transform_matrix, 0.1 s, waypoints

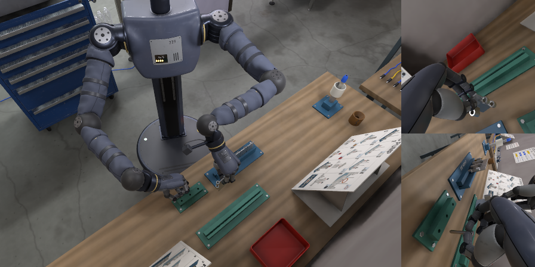R 637 -42 84, 44 32 -84, -48 87 8, 0, tips 18 37 106, 20 53 108, 7 44 68, -10 41 61, -21 40 55. L 624 113 136, 7 3 -100, -90 -44 -7, 0, tips 16 -40 124, 24 -54 125, 6 -52 126, -10 -42 56, -22 -42 51. Camera 1023 -75 1051, -55 14 -82, 22 98 1
right matrix: -0.757 -0.483 0.439 0.637 -0.368 0.872 0.324 -0.042 -0.539 0.084 -0.838 0.084; gripper: 0.000; thumb: 0.018 0.037 0.106; index: 0.020 0.053 0.108; middle: 0.007 0.044 0.068; ring: -0.010 0.041 0.061; little: -0.021 0.040 0.055
left matrix: 0.437 -0.897 0.067 0.624 -0.899 -0.436 0.033 0.113 0.000 -0.075 -0.997 0.136; gripper: 0.000; thumb: 0.016 -0.040 0.124; index: 0.024 -0.054 0.125; middle: 0.006 -0.052 0.126; ring: -0.010 -0.042 0.056; little: -0.022 -0.042 0.051

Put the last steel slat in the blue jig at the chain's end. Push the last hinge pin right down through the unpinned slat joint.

right matrix: -0.751 -0.490 0.443 0.637 -0.372 0.867 0.330 -0.043 -0.546 0.083 -0.834 0.098; thumb: 0.018 0.038 0.105; index: 0.020 0.051 0.107; middle: 0.007 0.044 0.069
left matrix: 0.437 -0.897 0.057 0.572 -0.899 -0.436 0.034 0.136 -0.006 -0.066 -0.998 0.134; thumb: 0.017 -0.061 0.116; index: 0.022 -0.045 0.121; middle: 0.005 -0.042 0.120; ring: -0.010 -0.041 0.058
